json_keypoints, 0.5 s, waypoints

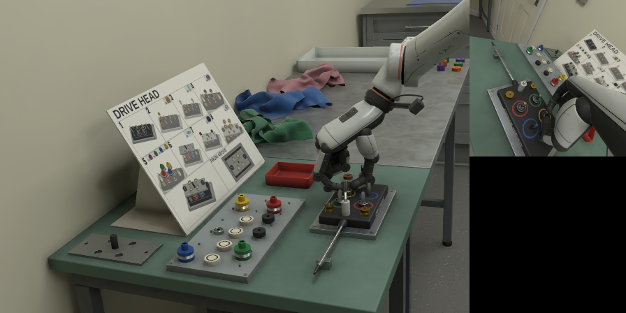R 412 -376 35, 1 0 -100, 98 21 1, 5, tips 24 46 155, 26 82 157, 9 64 90, -15 61 80, -32 59 73. Base. Camera 444 875 599, 15 -93 -35, -99 -12 -9
{"arm": {"points": [411.0, -375.5, 155.3, 400.2, -378.4, 35.2, 424.8, -373.1, 35.5], "thumb": [24.3, 46.4, 155.1], "index": [25.5, 82.1, 156.9], "middle": [8.9, 63.6, 90.2], "ring": [-14.7, 60.9, 80.4], "little": [-31.7, 58.8, 73.0]}, "base": [0.0, 0.0, 0.000]}

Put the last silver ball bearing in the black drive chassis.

{"arm": {"points": [422.3, -369.7, 188.6, 405.9, -374.6, 68.4, 441.7, -365.5, 68.9], "thumb": [24.2, 40.3, 155.1], "index": [24.6, 93.0, 156.9], "middle": [8.9, 63.3, 99.2], "ring": [-14.7, 59.5, 86.9], "little": [-30.8, 56.5, 80.5]}, "base": [-0.1, -0.1, 0.000]}
